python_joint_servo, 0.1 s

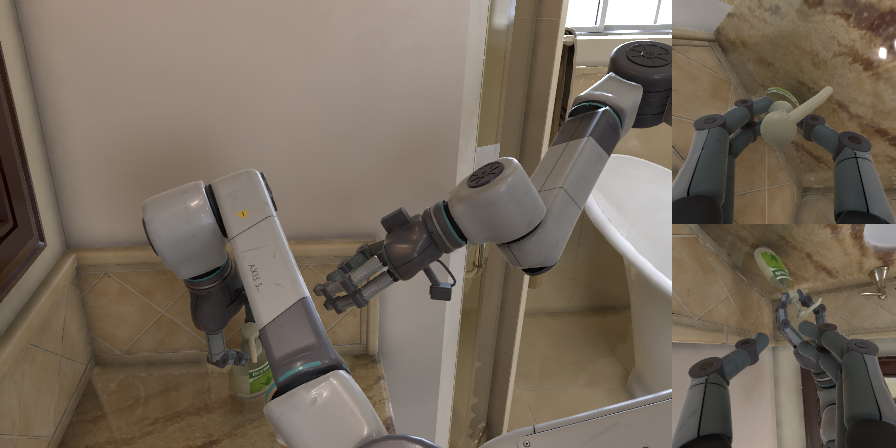R joints 105 4 -109 103 36 -58 5, 563 228 224, 70 43 -56, -51 86 2, 29, tips 0 -24 145, 12 22 146, -12 22 146. L joints 64 45 -46 85 84 -93 -47, 650 305 131, 8 -38 -92, -18 91 -39, 17, tips 0 16 144, 12 -19 146, -12 -17 146. Torso joints 311. Camera 115 732 619, 60 -68 -42, -75 -66 -1
right.servo_j([1.835, 0.064, -1.908, 1.790, 0.626, -1.007, 0.092])
right.gripper.move(0.029)
right.move_thumb(0.000, -0.024, 0.145)
right.move_index(0.012, 0.022, 0.146)
right.move_middle(-0.012, 0.022, 0.146)
left.servo_j([1.112, 0.791, -0.807, 1.492, 1.459, -1.624, -0.826])
left.gripper.move(0.017)
left.move_thumb(0.000, 0.016, 0.144)
left.move_index(0.012, -0.019, 0.146)
left.move_middle(-0.012, -0.017, 0.146)
torso.move(0.311)

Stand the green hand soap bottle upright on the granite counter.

right.gripper.move(0.030)
right.move_index(0.012, 0.023, 0.146)
right.move_middle(-0.012, 0.023, 0.146)
left.servo_j([1.183, 0.724, -0.843, 1.398, 1.450, -1.729, -0.706])
left.gripper.move(0.002)
left.move_thumb(0.000, -0.008, 0.132)
left.move_index(0.012, 0.002, 0.138)
left.move_middle(-0.012, 0.001, 0.138)
